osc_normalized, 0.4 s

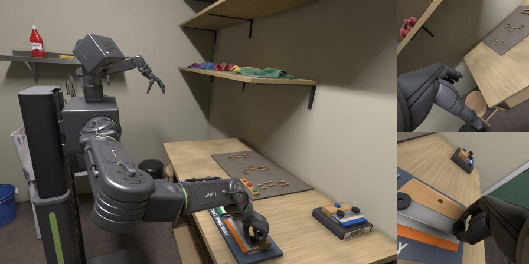R 478 -471 55, 0 0 -100, 94 -34 0, 9, tips 4 24 104, 15 53 106, 6 37 61, -8 34 54, -18 33 49. L 379 448 372, 0 0 -100, -100 0 0, 81, tips 13 10 103, 18 -89 104, 3 -90 105, -11 -90 102, -24 -88 86. Base. Camera 95 -868 559, 39 87 -31, 92 -39 6

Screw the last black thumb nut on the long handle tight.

[-0.002, -0.002, -0.001, 0.000, 0.000, 0.000, 0.54, -0.017, -0.133, 0.026, -0.016, 0.125, 0.029, 0.000, 0.000, 0.000, 0.000, 0.000, 0.000, 0.000, 0.000, 0.000, 0.000, 0.000, 0.000, 0.000, 0.000, 0.000, -1.00, 0.000, 0.000, 0.000, 0.000, 0.000, 0.000, 0.000, 0.000, 0.000, 0.000, 0.000, 0.000, 0.000, 0.000, 0.000, 0.000, 0.000, 0.000]
